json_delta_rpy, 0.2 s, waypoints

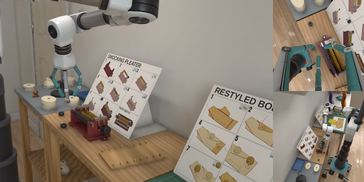R 291 112 136, 13 30 -95, 70 -71 -12, 41, tips 0 -27 200, 23 13 200, -23 14 199. Camera 3 -1041 500, 44 85 -28, 89 -45 3

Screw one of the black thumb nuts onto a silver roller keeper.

{"arm": {"position": {"x": -25.0, "y": 2.2, "z": -27.5}, "rotation": {"roll": -7.7, "pitch": -1.1, "yaw": 17.1}, "grip": 0.24, "index": {"index_x": -0.2, "index_y": 0.0, "index_z": 0.1}, "middle": {"middle_x": 0.2, "middle_y": 0.0, "middle_z": 0.1}}}
